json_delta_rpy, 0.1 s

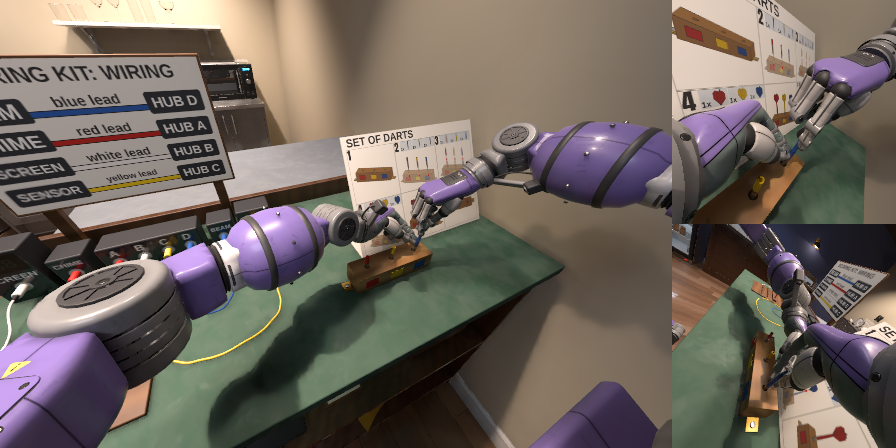R 443 -373 111, 7 19 -98, 31 93 20, 0, tips 6 40 124, 24 55 125, 7 45 69, -10 42 62. L 454 -359 77, -46 -67 -58, -83 56 0, 0, tips 12 -44 124, 17 -51 125, 6 -44 67, -10 -41 60. Base. Head -24 38. Camera 171 -35 428, 72 -32 -62, -41 -91 0

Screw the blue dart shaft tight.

{"right": {"grip": 0.01, "thumb": {"thumb_x": 2.9, "thumb_y": -1.3, "thumb_z": -0.3}, "index": {"index_x": -3.1, "index_y": 1.6, "index_z": -0.2}}}
